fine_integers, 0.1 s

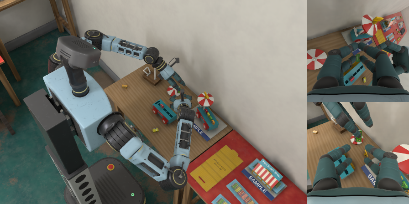R 505 -106 155, 47 67 -57, 83 -56 1, 32, tips 19 -24 131, 19 24 131, -19 23 131, -19 -23 131. L 556 -51 175, 30 -70 -65, -48 -70 53, 0, tips 19 7 130, 19 -6 131, -19 -10 131, -19 12 131. Base. Camera -230 -840 1578, 35 46 -81, 78 -63 -2
50541,-10641,15534,-21756,-11578,-11450,3189,1883,-2423,13077,1857,2386,13102,-1857,2319,13109,-1857,-2302,13100,55570,-5070,17475,23182,-4609,6130,0,1862,722,13047,1857,-581,13073,-1857,-1024,13111,-1857,1229,13127,0,0,0

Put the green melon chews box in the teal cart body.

50539,-10650,15540,-21754,-11573,-11422,3183,1884,-2424,13073,1857,2459,13105,-1857,2356,13131,-1857,-2390,13093,55584,-5066,17479,23183,-4609,6130,0,1863,622,12947,1857,-236,12918,-1857,-550,12932,-1857,541,12872,0,5,-3
